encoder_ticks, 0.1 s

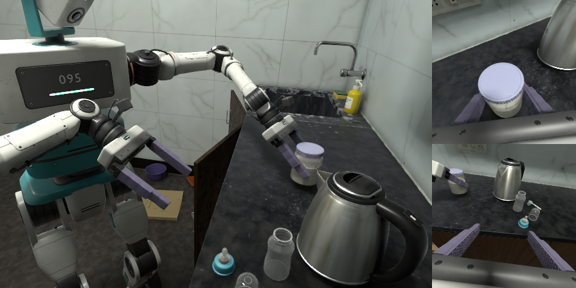R joints 77 12 -90 127 -158 83 79, 421 121 112, 68 49 -55, 59 -81 1, 120. L joints 66 94 -81 113 -137 40 59, 522 521 64, 74 20 -65, 26 -97 0, 78. Torso joints 327. Camera 871 -136 482, -69 57 -45, 63 78 3
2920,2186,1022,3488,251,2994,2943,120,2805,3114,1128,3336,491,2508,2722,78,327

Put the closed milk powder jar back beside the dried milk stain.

2920,2186,1022,3489,250,2994,2943,120,2793,3110,1117,3324,457,2503,2763,74,327
